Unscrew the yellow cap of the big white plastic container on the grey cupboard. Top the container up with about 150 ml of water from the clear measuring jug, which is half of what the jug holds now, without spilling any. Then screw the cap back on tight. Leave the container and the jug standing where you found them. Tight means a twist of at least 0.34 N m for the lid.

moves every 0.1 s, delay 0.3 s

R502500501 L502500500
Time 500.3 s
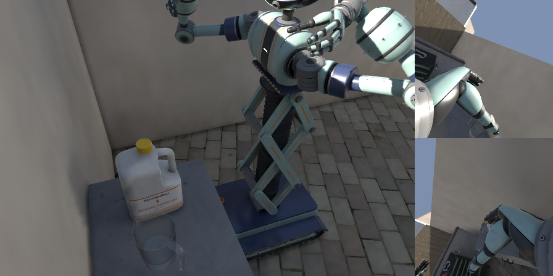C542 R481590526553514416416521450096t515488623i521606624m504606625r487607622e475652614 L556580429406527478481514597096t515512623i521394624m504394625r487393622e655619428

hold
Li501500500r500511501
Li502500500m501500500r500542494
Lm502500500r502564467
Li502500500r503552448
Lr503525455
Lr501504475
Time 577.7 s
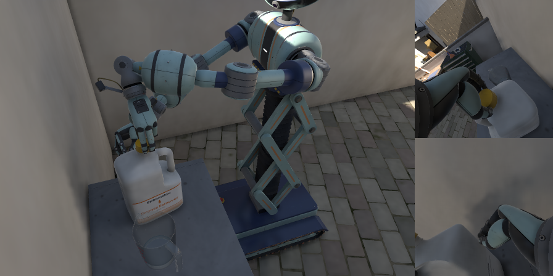C542 R430681427512535407401500487000t514539623i521548625m504549625r488551622e489664549 L451652412500600498451501587040t516482624i524426625m506428625r490457556e525614437

L505503502
L505503502
L505504502t499479496m500509498
L505505502
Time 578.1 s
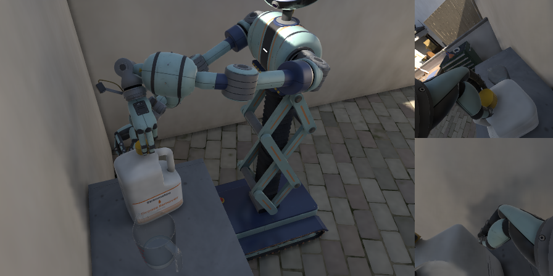C542 R430681427512535407401500487000t514539623i521548625m504549625r488551622e489664549 L451653412499600498452501588040t516482624i524426625m506428625r490457556e526615436

L504505501
hold
hold
hold
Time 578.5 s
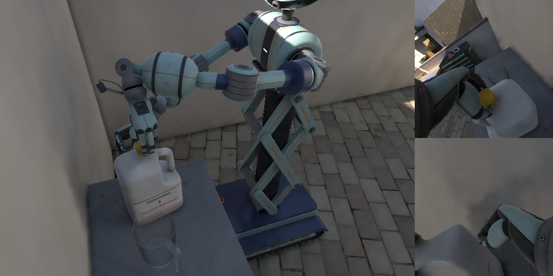C542 R430681427512535407401500487000t514539623i521548625m504549625r488551622e489664549 L451653412499600498452501588040t516482624i524426625m506428625r490457556e526615436

L504505501
L504501501500500500500
hold
hold
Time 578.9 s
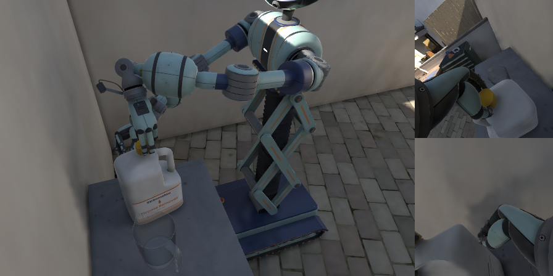C542 R430681427512535407401500487000t514539623i521548625m504549625r488551622e489664549 L451653412499600498452501588040t516482624i524426625m506428625r490457556e526615436

hold
hold
hold
R508501502
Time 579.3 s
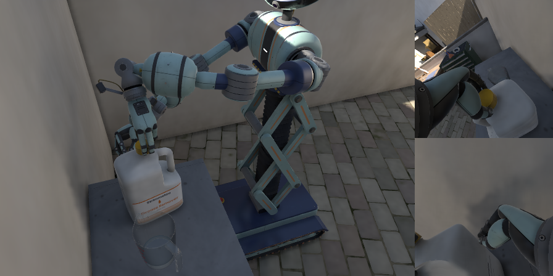C542 R430681427512535407401500487000t514539623i521548625m504549625r488551622e489664549 L451653412499600498452501588040t515482624i524426625m506428625r490457556e526615436

R510501500
R511500498
R511500497e504487488
R510500498e503486488
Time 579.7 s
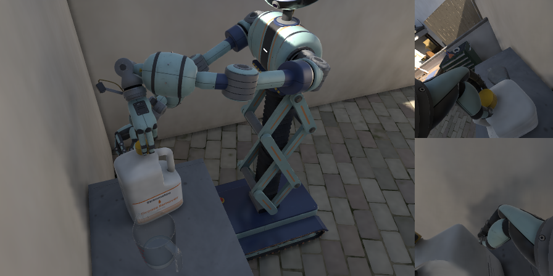C542 R431681426512535407401500487000t514539623i521548625m504549625r488551622e489664549 L451653412499600498452501588040t515482624i524426625m506428625r490457556e526615436

R509501499e505489488
R511501498e506490487
R511501498e507490488
R511501499e506491488
